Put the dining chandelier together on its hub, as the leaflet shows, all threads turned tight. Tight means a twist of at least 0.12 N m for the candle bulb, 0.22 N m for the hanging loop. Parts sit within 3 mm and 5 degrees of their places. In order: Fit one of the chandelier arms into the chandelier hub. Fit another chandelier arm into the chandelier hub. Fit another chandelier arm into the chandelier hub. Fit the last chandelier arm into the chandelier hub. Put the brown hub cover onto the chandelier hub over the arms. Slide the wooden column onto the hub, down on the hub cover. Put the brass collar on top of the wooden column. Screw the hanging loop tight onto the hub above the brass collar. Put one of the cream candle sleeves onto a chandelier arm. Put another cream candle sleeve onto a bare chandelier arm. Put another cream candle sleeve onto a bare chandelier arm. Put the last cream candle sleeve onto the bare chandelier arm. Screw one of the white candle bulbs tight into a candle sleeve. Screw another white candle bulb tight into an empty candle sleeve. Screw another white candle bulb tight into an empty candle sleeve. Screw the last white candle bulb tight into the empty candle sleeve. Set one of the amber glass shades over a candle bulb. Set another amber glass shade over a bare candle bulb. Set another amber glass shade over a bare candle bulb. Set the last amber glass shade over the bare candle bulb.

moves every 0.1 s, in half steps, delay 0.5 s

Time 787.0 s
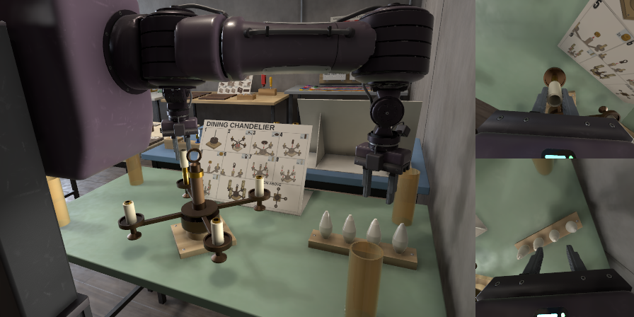C519 R581593425500600499567499426046e550503361 L452586498501600498599500512026e382490490

hold
hold
L498510499
L498522499
L498532499
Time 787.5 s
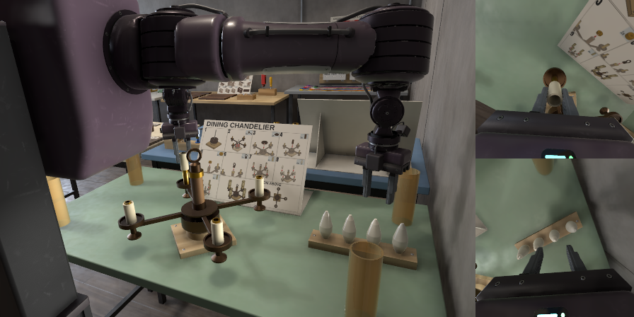C519 R581593425500600499567499426046e550503361 L452588498501600498599500512026e382491490

L498536499
L497538497
L497534497
L497526497
L498514499
L498508499
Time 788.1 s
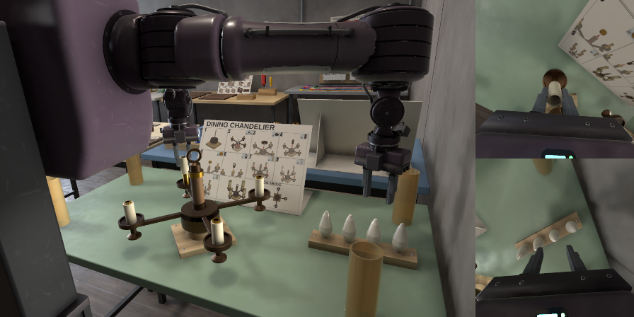C519 R581593425500600499567499426046e550503361 L452594498501600498599500512026e384495491

L496506499
L496504499
hold
hold
L498500499
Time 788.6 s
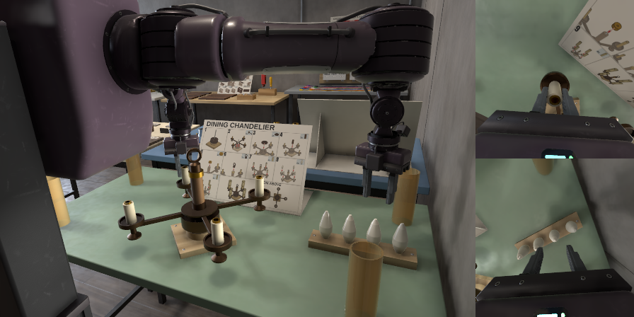C519 R581593425500600499567499426046e550503361 L452601497501600498599500512026e385498491

hold
hold
hold
L498498499
hold
hold
